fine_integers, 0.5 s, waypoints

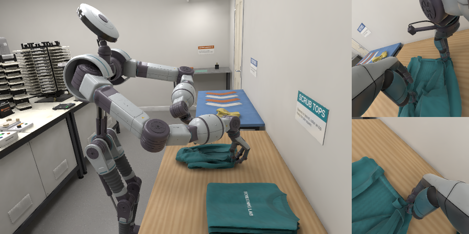R 771 -116 39, -30 -6 -95, 93 20 -31, 0, tips 22 45 153, 31 64 155, 6 61 153. L 560 -42 134, 0 -1 -100, -73 -69 0, 30, tips 21 -33 153, 30 -83 155, 6 -84 155. Base. Camera 609 -1318 763, -13 93 -35, 99 11 -7
77137,-11638,3942,-18393,-22702,3503,0,2232,4491,15296,3078,6354,15526,608,6148,15289,55968,-4240,13359,28827,-12379,69,3024,2147,-3265,15333,2956,-8294,15476,609,-8363,15454,0,0,0

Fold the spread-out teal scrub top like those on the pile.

77185,-11623,4021,-18402,-22707,3495,0,2550,8081,13712,2846,3635,14218,713,5305,14764,55414,-4691,12987,28902,-12056,-7,3056,2160,-3188,15337,2947,-8318,15478,612,-8359,15458,-10,2,0
